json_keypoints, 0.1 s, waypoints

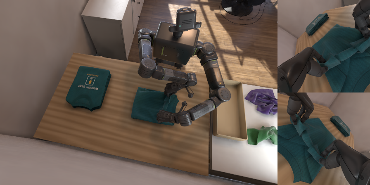R 368 69 65, 3 -5 -100, 41 -91 6, 1, tips 17 34 125, 22 50 126, 8 51 126, -13 47 122, -28 49 110. L 550 62 63, -1 -6 -100, 7 100 -6, 2, tips 14 -33 125, 21 -50 126, 7 -51 125, -13 -49 122, -27 -49 109. Base. Camera 836 -7 1070, -38 -13 -92, -31 95 -1
{"right": {"points": [364.6, 75.6, 184.3, 363.6, 78.8, 63.9, 372.3, 59.5, 65.2], "thumb": [16.7, 34.3, 124.6], "index": [21.7, 50.4, 125.7], "middle": [7.9, 50.6, 125.7], "ring": [-12.5, 47.1, 121.8], "little": [-27.6, 48.6, 109.6]}, "left": {"points": [550.7, 69.6, 182.8, 550.3, 73.0, 62.3, 548.9, 50.8, 63.8], "thumb": [13.7, -33.4, 124.6], "index": [21.2, -50.1, 125.6], "middle": [7.4, -51.3, 125.5], "ring": [-13.2, -48.6, 121.9], "little": [-27.2, -49.1, 109.2]}, "base": [0.0, 0.0, 0.000]}

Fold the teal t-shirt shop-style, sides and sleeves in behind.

{"right": {"points": [364.5, 78.2, 172.6, 363.9, 81.2, 52.2, 372.0, 63.0, 53.4], "thumb": [19.9, 70.4, 106.9], "index": [18.7, 28.7, 114.8], "middle": [5.2, 40.3, 119.8], "ring": [-12.5, 47.2, 121.4], "little": [-27.7, 49.5, 109.6]}, "left": {"points": [550.4, 72.8, 171.5, 550.1, 74.8, 51.1, 548.7, 54.9, 52.4], "thumb": [19.5, -72.6, 105.5], "index": [18.6, -28.1, 114.6], "middle": [4.9, -40.6, 120.0], "ring": [-12.8, -47.3, 121.6], "little": [-27.1, -49.3, 109.2]}, "base": [-0.1, 0.1, 0.000]}
